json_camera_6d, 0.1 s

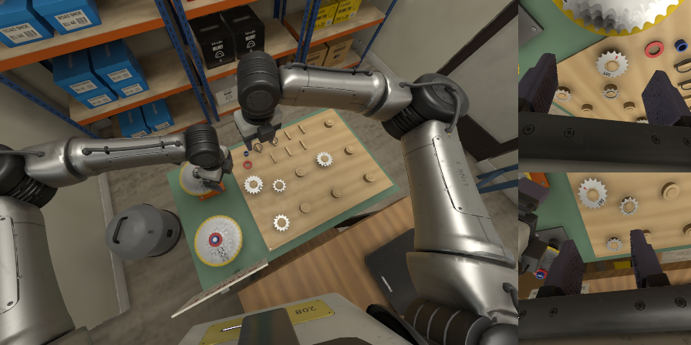R -2 -90 460, 0 36 93, 90 -40 15, 52. L -121 3 551, 4 37 93, 25 -90 35, 92. Base. Camera 686, 0 -36 -93
{"right": {"position": [-0.002, -0.090, 0.460], "rotation": [-0.427, -0.845, 0.322, 0.904, -0.398, 0.154], "gripper": 0.052}, "left": {"position": [-0.121, 0.003, 0.551], "rotation": [-0.969, -0.215, 0.123, 0.246, -0.904, 0.349], "gripper": 0.092}, "base": [0.000, 0.000, 0.000]}

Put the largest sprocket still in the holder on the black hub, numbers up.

{"right": {"position": [0.031, -0.102, 0.445], "rotation": [-0.426, -0.844, 0.325, 0.905, -0.398, 0.152], "gripper": 0.052}, "left": {"position": [-0.080, 0.014, 0.592], "rotation": [-0.989, -0.123, 0.078, 0.143, -0.923, 0.358], "gripper": 0.092}, "base": [0.000, 0.000, 0.000]}
